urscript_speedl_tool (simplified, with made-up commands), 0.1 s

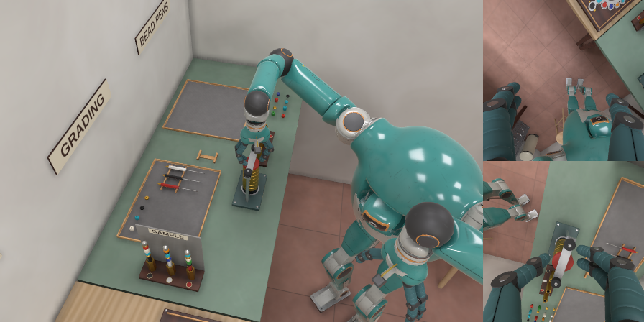R 53 969 861, -1 100 0, -99 -1 -13, 40, tips 0 -29 145, 12 28 146, -12 28 147. L 309 777 345, 0 100 0, -54 0 84, 126, tips 0 75 145, 12 -74 147, -12 -74 147. Base. Camera 1222, 1 75 66, 100 -2 0

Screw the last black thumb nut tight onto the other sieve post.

right: speedl(in_tool([0.033, -0.091, -0.117, 0.00, 0.00, 0.00]), a=5)
right: rq_move(173)
right: set_thumb([0.000, 0.000, 0.000])
right: set_index([0.000, 0.000, 0.000])
right: set_middle([0.000, 0.000, 0.000])
left: speedl(in_tool([0.000, 0.000, 0.000, 0.00, 0.00, 0.00]), a=5)
left: rq_move(0)
left: set_thumb([0.000, 0.000, 0.000])
left: set_index([0.000, 0.000, 0.000])
left: set_middle([0.000, 0.000, 0.000])
set_base([0.000, 0.000, 0.00])
